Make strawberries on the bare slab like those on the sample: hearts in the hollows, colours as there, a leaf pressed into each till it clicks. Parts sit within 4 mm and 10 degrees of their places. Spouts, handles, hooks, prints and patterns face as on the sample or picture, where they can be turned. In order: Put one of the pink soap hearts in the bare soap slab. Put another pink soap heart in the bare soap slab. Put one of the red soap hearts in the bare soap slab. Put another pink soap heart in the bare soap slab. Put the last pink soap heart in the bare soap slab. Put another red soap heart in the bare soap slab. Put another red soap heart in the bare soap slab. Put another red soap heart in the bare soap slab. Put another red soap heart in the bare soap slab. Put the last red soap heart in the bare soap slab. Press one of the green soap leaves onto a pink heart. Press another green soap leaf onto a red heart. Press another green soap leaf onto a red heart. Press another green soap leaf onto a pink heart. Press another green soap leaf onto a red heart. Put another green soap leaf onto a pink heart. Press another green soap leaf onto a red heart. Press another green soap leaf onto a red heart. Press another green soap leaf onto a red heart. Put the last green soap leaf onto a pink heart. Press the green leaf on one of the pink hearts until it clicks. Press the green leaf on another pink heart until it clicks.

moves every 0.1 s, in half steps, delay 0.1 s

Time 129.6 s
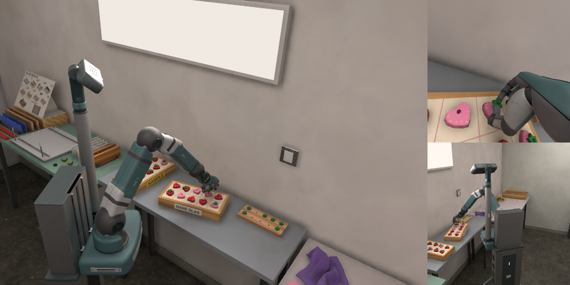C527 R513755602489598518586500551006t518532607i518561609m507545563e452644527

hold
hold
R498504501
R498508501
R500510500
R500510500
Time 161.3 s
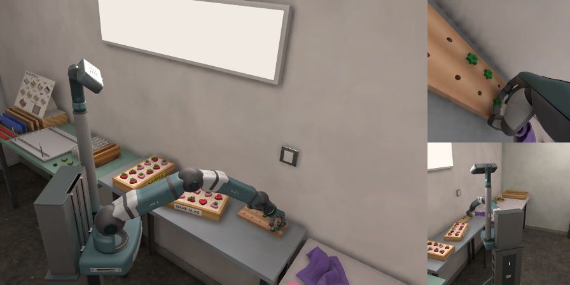C527 R598769549517596478579500562007t518531606i518562607m506544571e493680516

R459458526503496501500t500504498i501495498m500500497
R425462547504494503500
R403472562504492503500t500503499m500500497
R397478567504490505500m500500497
R395480568504490505500t500504498i501494498m500500497
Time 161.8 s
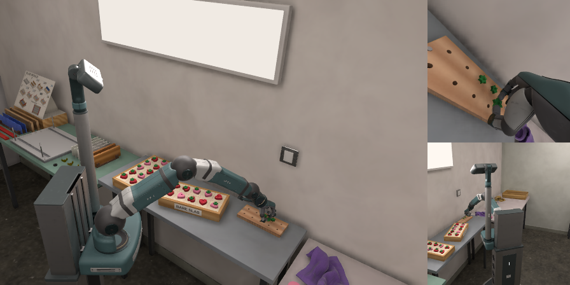C527 R584761559517597481576499565006t518532606i518561608m506544567e484666518

R394480571504490505500t500506497m500501497
R394482571503488505500i501493497
R394482571503488505500t500507496i501492496
R394482571503488505500t501508496i502491495
R392482571503486505500
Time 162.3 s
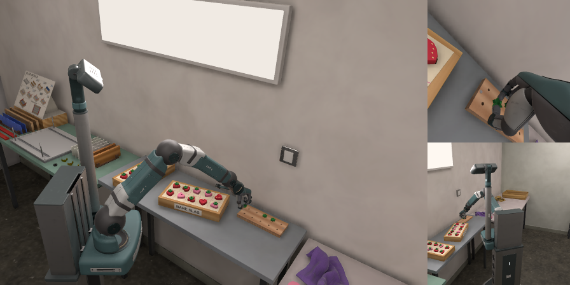C527 R559756575516598486570499572007t518532606i518561608m506545563e469653523

R394484571503486505500
R400484568503486505500
R417494558503488505500
R440510542502492504500
R466518525
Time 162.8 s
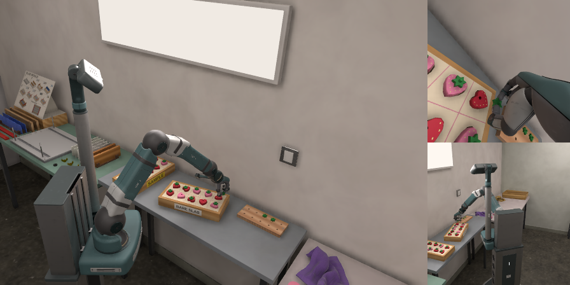C527 R531752593513599490559500580007t518532606i519561608m506545563e457646526

R485512511501498502500t500505497i501494497
R495506504t500503498i500496498
hold
hold
hold
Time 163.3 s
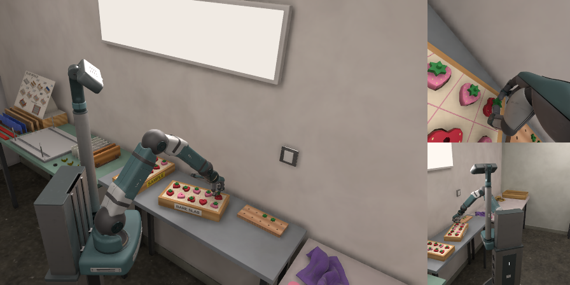C527 R526755596512599491558500582007t518532606i518561608m506545563e457647528

hold
R499502498
R498506496
R500510496
R501510497
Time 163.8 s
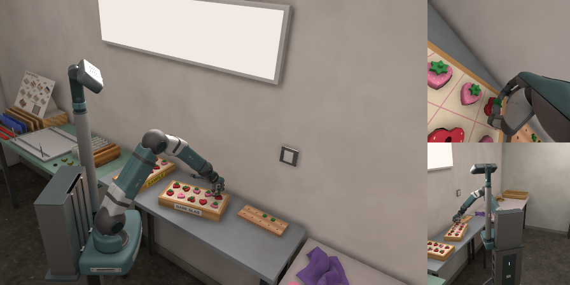C527 R526756596512599491558500582007t518532606i518561608m506545563e457647528

R500506500
hold
hold
hold
R500504500499498498500t499505498i501493497m500500501
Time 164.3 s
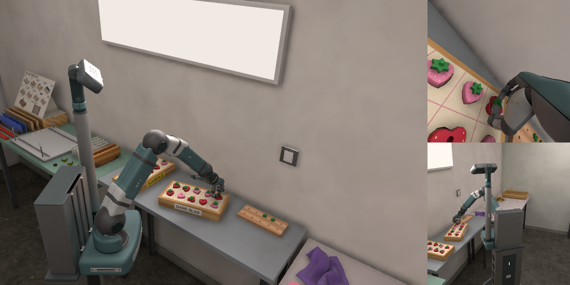C527 R526757596512599491558500582007t518532606i518561608m506545563e457647529

R502508499t500507497i502492496
R500512500i502491496
R500514500t500508496m500500499
R500514500t500510496i501489495
Rt501512495i502487494
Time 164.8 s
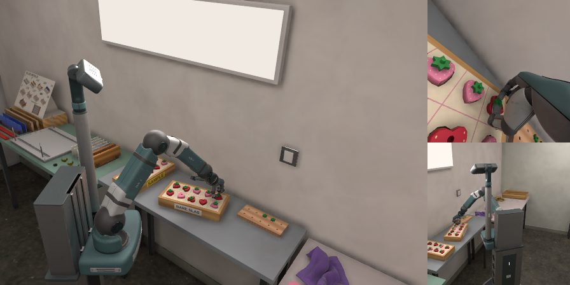C527 R526758596513599491557500582007t518532606i518561608m506545563e458648529

Rt501513494i503486493
Rt501515493i503484492
Rt502516492i503483491
R497510499t501509496i500490495
R497504499t500500499i498499500
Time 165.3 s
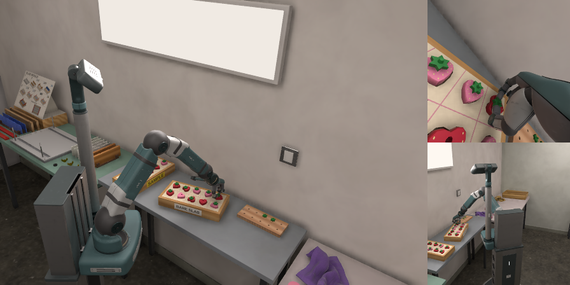C527 R526758596513599492557499582006t517532607i519561608m506545563e458648529

R501500497t500498500i501503500
Rt499495500i499505500
R499498498t500496501
Rt500498499
R501492497t500500499i500502500m500499502
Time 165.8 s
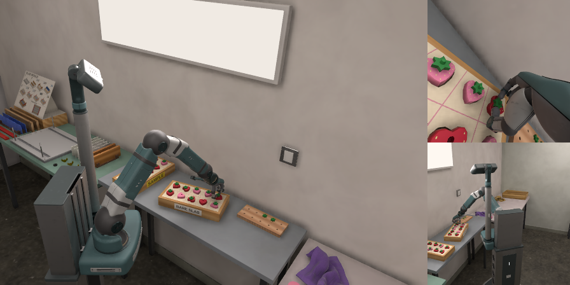C527 R526758596513599491557500582013t517527607i518565608m506545563e457648529

R500484500i500501500m500499506
R514470493m500500507
R541458483499504498500i499500500m500500506
R571466468499510498500t500500501m500500506
R600494454498514496500
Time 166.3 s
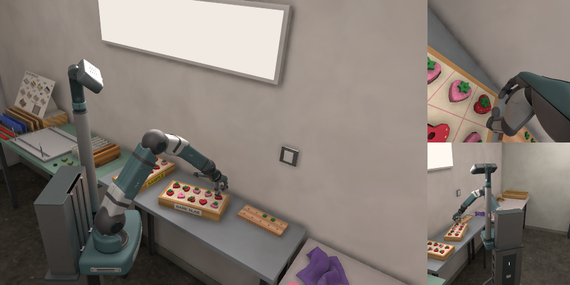C527 R532751594514599490559500581013t517528606i518567608m506544570e457646527

R617516448498514496500m500500503
R623526446496514497500
R624526443496514495500m500500501
R623526441497512495500
R624526443497512495500
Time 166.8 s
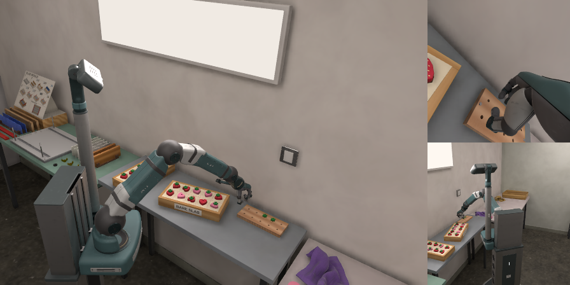C527 R562755580514598486569501572013t518528607i517567608m506544574e471656525

R624528443497510495500
R616532447497510495500
R607536451497508495500
R581540461498506496500
R543542479
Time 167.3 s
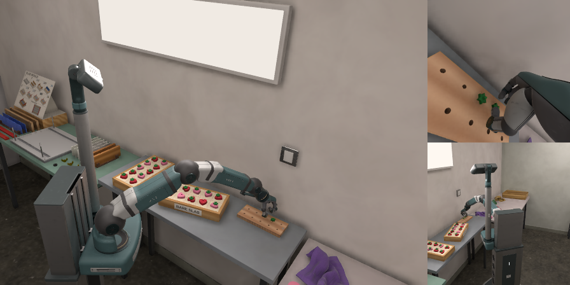C527 R592763567516597481575500566013t518528607i517567608m506544574e488675523

R514532493
hold
R501504497
hold
R500500500500500500500
R500500500t500505500i501495500
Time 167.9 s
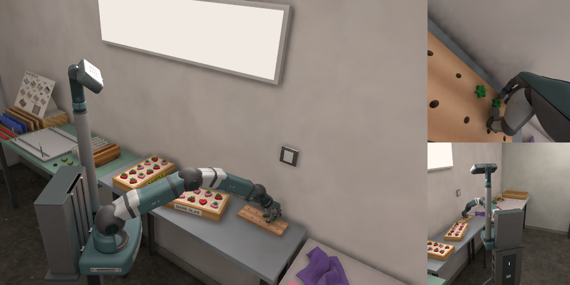C527 R596769565516597481576500565013t518528607i517567608m506544574e492683522

R500502500
R500504500i500495500
R500502500i500495500
Rt500499499i500498499
Rt500503497i501495497m500500497
